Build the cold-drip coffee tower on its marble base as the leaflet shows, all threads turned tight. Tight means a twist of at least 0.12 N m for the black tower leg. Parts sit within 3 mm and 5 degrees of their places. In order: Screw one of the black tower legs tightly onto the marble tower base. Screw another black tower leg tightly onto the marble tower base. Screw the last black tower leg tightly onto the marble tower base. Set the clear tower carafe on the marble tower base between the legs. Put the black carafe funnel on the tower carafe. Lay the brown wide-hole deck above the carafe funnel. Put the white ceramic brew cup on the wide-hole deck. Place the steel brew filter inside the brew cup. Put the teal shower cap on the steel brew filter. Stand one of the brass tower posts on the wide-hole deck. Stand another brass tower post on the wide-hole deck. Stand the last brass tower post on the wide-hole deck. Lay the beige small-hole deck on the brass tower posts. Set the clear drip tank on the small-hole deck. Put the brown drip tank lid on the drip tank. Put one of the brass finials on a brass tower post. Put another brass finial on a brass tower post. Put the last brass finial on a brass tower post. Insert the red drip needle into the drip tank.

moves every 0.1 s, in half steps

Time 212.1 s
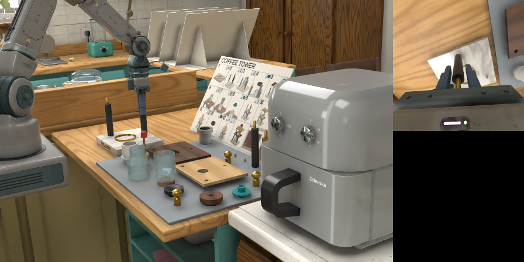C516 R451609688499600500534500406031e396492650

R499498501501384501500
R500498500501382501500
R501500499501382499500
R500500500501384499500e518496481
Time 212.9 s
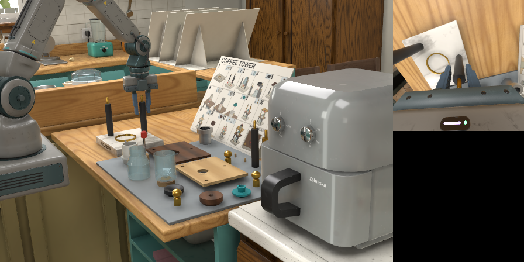C516 R450609688499600500592501539031e405490641

R500500500500382500500
R500500500500382500500
R500500500500384500500
R500500500500384500500
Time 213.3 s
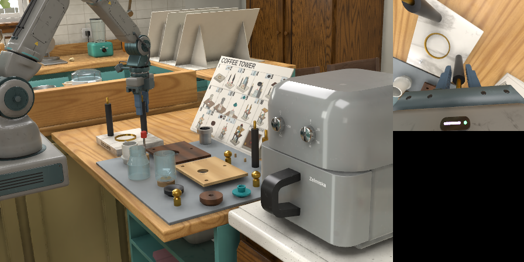C516 R450608688499600500535501594031e411491636

R500500500500390500469
R500500500500424500500
R500500500500470500500
R500500500500534500500e487498510
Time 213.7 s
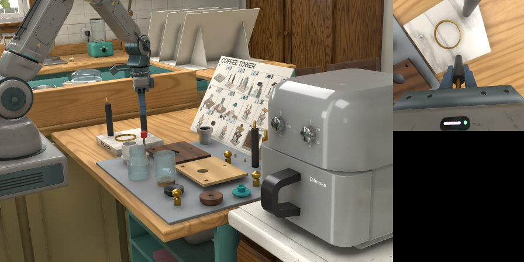C516 R450608688499600499482500598021e414491633

R500500500501586501500
R500500500500614500500
R500500500500620500500
R500500500500620500500
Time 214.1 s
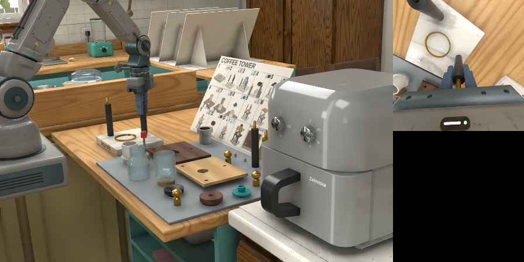C516 R451608688499600500548501588021e410491637

R499500499500620500500
R499500499500618500500e471500525
R499500499500618500500
R499500499500618500500
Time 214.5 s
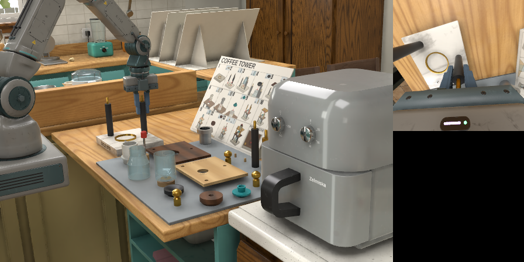C516 R451609689499600500597501524021e404491642

R499500499500618500500
R497500497500618500500
R497502497500618500500
R497502497500620500500e472506529
